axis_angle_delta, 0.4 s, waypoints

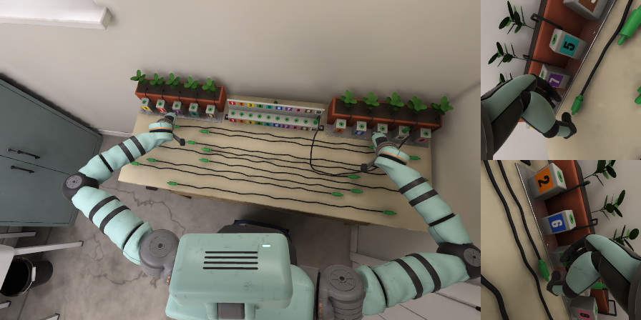R 568 -401 38, 12 -35 -93, 97 25 3, 10, tips 14 23 91, 14 56 92, 5 37 62. L 541 420 38, 0 38 -93, -100 -1 0, 13, tips 14 -20 91, 15 -56 90, 5 -36 62. Base. Camera 195 -36 940, 25 15 -96, 18 -98 -10

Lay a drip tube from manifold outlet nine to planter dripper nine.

right position: 0.0 0.0 0.0; thumb: 0.0 -0.1 0.0; index: 0.0 -0.1 -0.1; middle: 0.0 0.0 0.0
left position: 0.4 0.1 0.0; rotation: -0.12 -0.95 -0.27 1.5; gripper: 0.3; thumb: 0.0 -0.5 -0.2; index: 0.0 0.4 0.0; middle: 0.0 0.0 0.0
base: 0.0 0.0 0.0
